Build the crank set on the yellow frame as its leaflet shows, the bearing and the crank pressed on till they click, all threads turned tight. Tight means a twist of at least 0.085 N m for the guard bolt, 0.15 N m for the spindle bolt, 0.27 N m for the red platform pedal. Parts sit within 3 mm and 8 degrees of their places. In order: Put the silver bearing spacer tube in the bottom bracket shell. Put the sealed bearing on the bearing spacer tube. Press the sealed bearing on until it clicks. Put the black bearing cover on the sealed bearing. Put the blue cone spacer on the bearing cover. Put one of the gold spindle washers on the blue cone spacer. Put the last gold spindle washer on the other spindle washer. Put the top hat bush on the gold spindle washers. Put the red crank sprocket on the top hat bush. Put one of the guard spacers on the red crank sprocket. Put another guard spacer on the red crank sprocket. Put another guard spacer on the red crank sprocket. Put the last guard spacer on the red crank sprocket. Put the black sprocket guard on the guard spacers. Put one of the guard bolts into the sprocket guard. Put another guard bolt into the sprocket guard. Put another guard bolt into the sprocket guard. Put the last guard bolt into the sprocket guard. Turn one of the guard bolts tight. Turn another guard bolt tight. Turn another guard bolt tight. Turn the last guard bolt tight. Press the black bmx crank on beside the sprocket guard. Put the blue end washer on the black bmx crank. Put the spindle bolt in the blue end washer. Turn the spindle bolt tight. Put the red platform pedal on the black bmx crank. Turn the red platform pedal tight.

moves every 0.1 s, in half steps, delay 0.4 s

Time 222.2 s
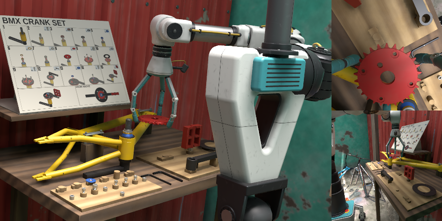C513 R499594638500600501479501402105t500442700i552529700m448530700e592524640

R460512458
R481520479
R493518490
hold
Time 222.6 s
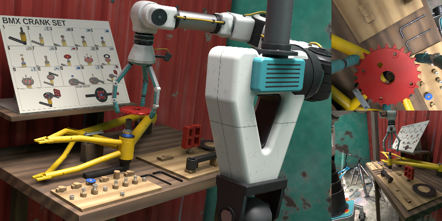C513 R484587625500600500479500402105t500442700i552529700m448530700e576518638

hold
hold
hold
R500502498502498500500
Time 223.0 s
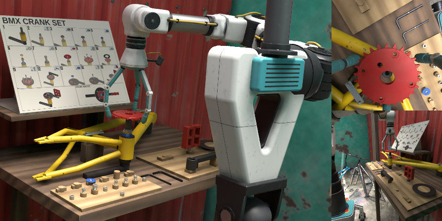C513 R481590621500600500479500402105t500442700i552529700m448530700e571519638

R500504498
R500506498
R500506496502500502500
R500510496
R500514498
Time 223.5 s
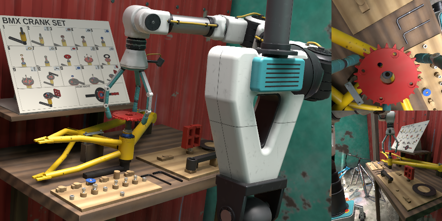C513 R481591621500600500480500402105t500442700i552529700m448530700e571520638

R500522498
R500530498
R500532496
R500528496
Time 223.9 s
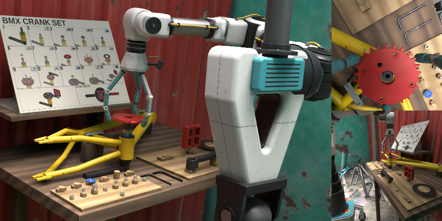C513 R481593621499600501480501402105t500442700i552529700m448530700e571521638

R500520496
R500514496
R500508498
hold
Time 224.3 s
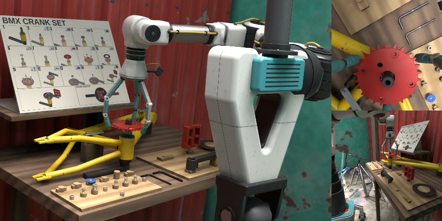C513 R481599621499600501480501402105t500442700i552529700m448530700e571523638

R500500498
hold
hold
hold
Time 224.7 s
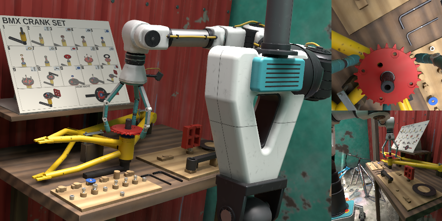C513 R481602621499600501480501402105t500442700i552529700m448530700e571526639

Rt500502500i498500500m502499500
Rt500501500i499500500m501500500
Rt500499500i501500500m499500500
Ri501500500m499500500
Rt500498500i502501500m498500500
Rt500497500i503501500m498501500
Rt500493500i505503500m495503500
hold
Ri502502499
Rt500498499
Rm500500499
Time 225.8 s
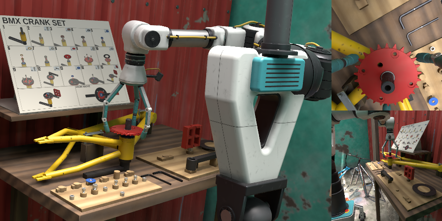C513 R481602621499600501480501402112t500439700i555531700m445531700e571526639

R500492496t500499500
R500486496500500498500
R498474498
R498464498
R498450498498500500500e504476498
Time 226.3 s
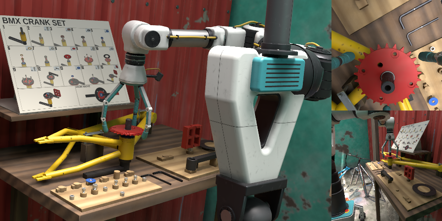C513 R481602621499600501480501402121t500433699i558534700m442533700e571526639

R500444496e502468496
R500450498
R500464496
R500480496500500498500
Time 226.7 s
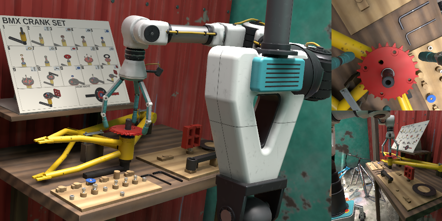C513 R481596621500600501480500402121t500432700i558534700m442533699e571523638

hold
hold
hold
R505490490t500502500i498499500m503498500
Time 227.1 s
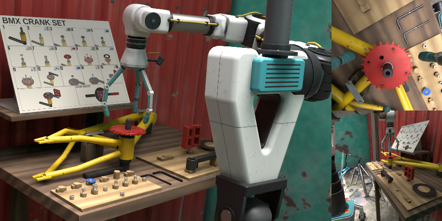C513 R481589621500600500480500402121t500432700i558534700m442533699e571519638

R513486479500502500500t500508500i493496500m508496500
R526490459t500512500i490494500m511494500
R539502438500504500500t500512500i490494500m511494500
R548522419t500512500i490494500m511494500
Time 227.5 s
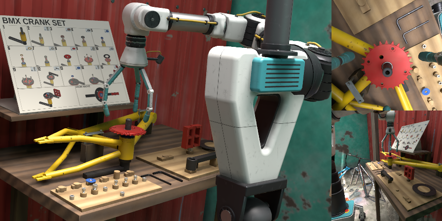C513 R481589621500600500480500402121t500432700i558534700m442533699e571518638

R553542411500504500500t500512500i490494500m511494500e526512507
R551564415t500512500i490494500m510494500
R546580425500504500500t500512500i490494500m510494500
R537596442t500512500i490494500m510494500
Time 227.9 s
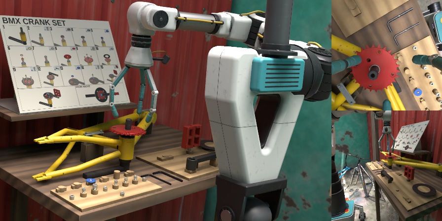C513 R486588613500600500478500402093t500446700i547527699m455526699e573518638

R526602457t500512500i489494500m510494500
R515588473498502500500t500513500i489494500m510494500
R505566486t500512500i489494500m510494500
R502540494t500506500i491495500m504498500
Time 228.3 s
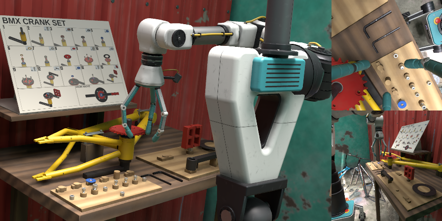C513 R495600599500600501476501403062t500463700i534519700m468519699e576521639

R502524498t500504500i496497500m504498500
R500512498t500504499i497499499m503498499
Rt500508498i493496498m509495498
Rt500501500i499500500m500499500
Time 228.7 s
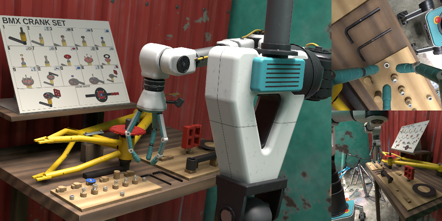C513 R497616595500600500475500403029t500480700i518511700m482511699e576532640

Rt500497501m498501501
hold
hold
R500508498t500499500
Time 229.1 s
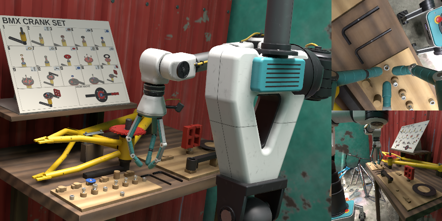C513 R497618595500600500475500403016t500486698i513508698m487507698e576533640

R500520498
R500534498e500516500
R500542496
R500536496
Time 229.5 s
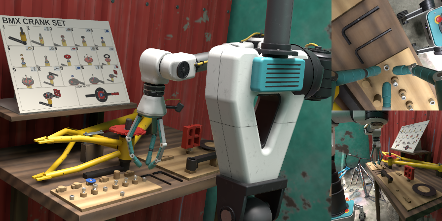C513 R497618595500600500475500403023t500482700i515509699m484509699e576534640

R500526496
R498516498
R500510498
hold
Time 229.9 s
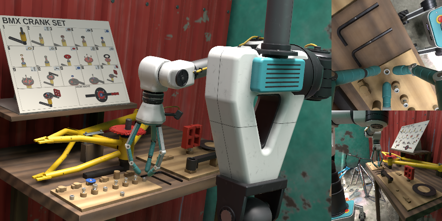C513 R497625595500600500475500403024t500482700i515509699m484509699e576536640

R500500498
hold
hold
Rt500505500i496498500m504498500
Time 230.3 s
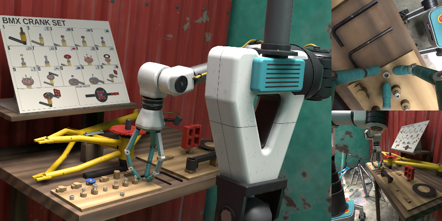C513 R497628595500600500475500403024t500482700i515509699m484509699e575539640

hold
Rt500505500i496498500m504498500
Rt500505500i496498500m504498500
Rt500505500i497498500m504498500
Rt500505500i496497500m504498500
R500498498t500502499i498498499m502498499
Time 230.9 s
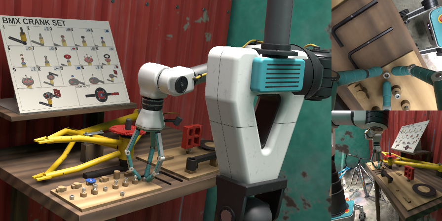C513 R497628595500600500475500403017t500486700i513508699m487508699e575539640

Rt500504498i495497498m505497498
hold
hold
R500494498
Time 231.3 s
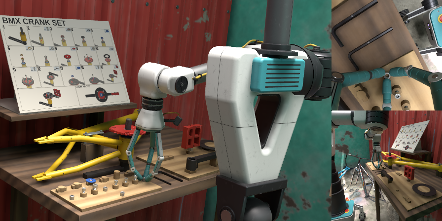C513 R497628595500600500475500403009t500490700i510506700m490506700e575539640

R500490498
R500482498
R500474496
R500456496
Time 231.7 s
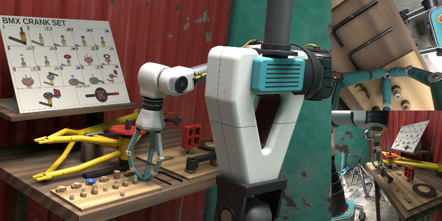C513 R497628595500600500475500403008t500491699i509506699m490506699e575539640

R498438498500498498500
R496412504500496498500
R493394512500494498500e508436498
R485386527500494500500e514434497
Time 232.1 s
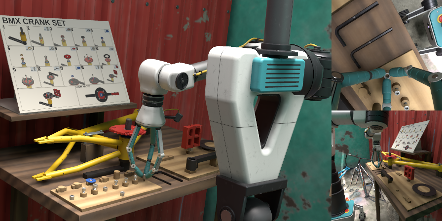C513 R497625595500600500475500403008t500491699i509506699m490506699e576537640

R476388543500494500500e508438494
R467400560
R462410574500496500500
R457426586502494500500
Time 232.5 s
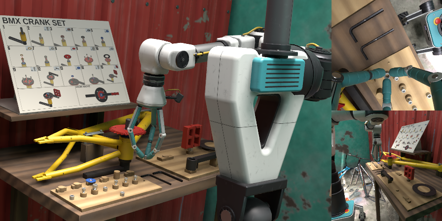C513 R496606598500600500478500402008t500491699i509506699m490506699e577526640

R453442595502494500500
R449466599502494498500e478492495
R451488599e472502496
R464510574502496500500e480514499
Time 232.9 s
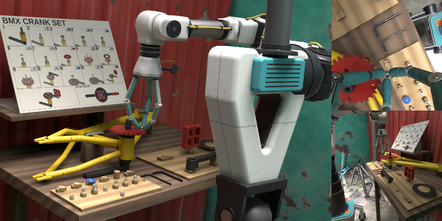C513 R491591609500600500480500402008t500491699i509506699m490506699e577519639

R479524547502494502500e488516501
R489526521t500503499i494498498m505498498e496516502
R494518504502496502500
R498512498
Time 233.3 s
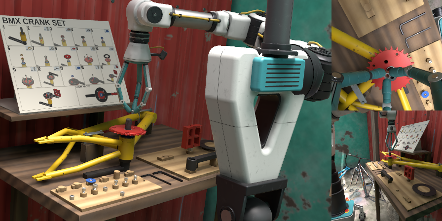C513 R481587628501600499484500401008t500491699i509506699m490506699e572518638

hold
hold
hold
R502506498
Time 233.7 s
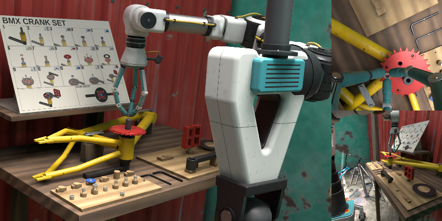C513 R480591631500600500487500401008t500491699i509506699m490506699e571520638

R504514498
R504518498
R500514498
R498512498
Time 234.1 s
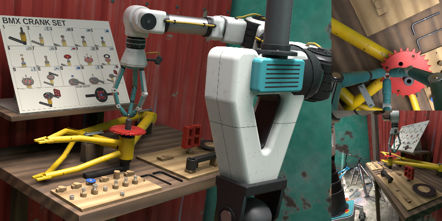C513 R480591631500600500487500401008t500491699i509506699m490506699e572520638

R498512498
R500510496
R500508496
R500506496
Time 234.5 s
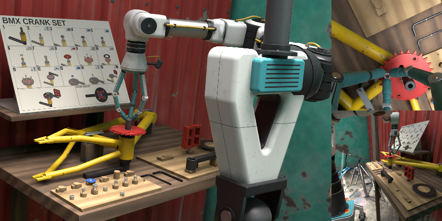C513 R480594632500600500487500401008t500491699i509506699m490506699e572522638

hold
Ri495496498m506498498
hold
hold
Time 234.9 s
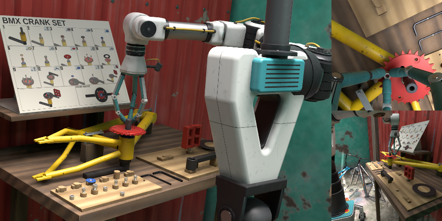C513 R480597632500600500487500401008t500491699i509506699m490506699e572523639

R500500498
hold
R502502498
R500502498
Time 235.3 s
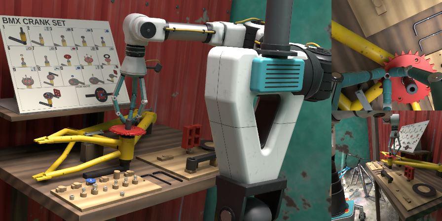C513 R480597632500600500487500401008t500491699i509506699m491506699e572523639

R500502498
hold
Ri494498498m505497498
hold
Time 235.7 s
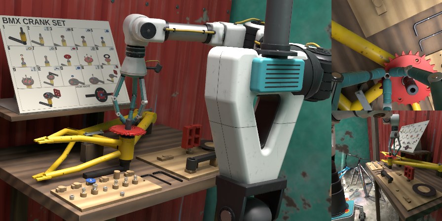C513 R480597632500600500487500401008t500491699i509506699m491506699e572524639

hold
Rt500501500i497499499m503499499
Rt500501500i500499500m500501500
Rt500499500i501500500m499501500
